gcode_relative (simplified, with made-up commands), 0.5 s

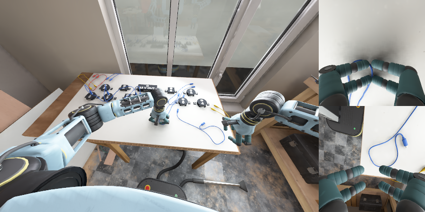R 405 -266 116, 0 0 -100, 96 27 0, 26, tips 19 -21 109, 19 21 109, -19 21 109, -19 -21 109. L 466 88 11, 0 0 -100, -3 100 0, 3, tips 19 7 109, 19 -12 107, -19 -7 109, -19 8 109. Base. Head 12 50. Camera 128 14 588, 62 13 -77, 21 -98 0

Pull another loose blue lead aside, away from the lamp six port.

T1 G91 G1 X0.0 Y0.3 Z0.1 A0.0 B0.0 C0.0 S25.5
T2 G91 G1 X0.0 Y0.3 Z26.1 A0.0 B0.0 C0.0 S0.5
T2 M100 (thumb) 0.0 -4.8 -2.4
T2 M100 (index) 0.0 5.3 -2.8
T2 M100 (middle) 0.0 5.5 -3.6
T2 M100 (ring) 0.0 -5.4 -3.6
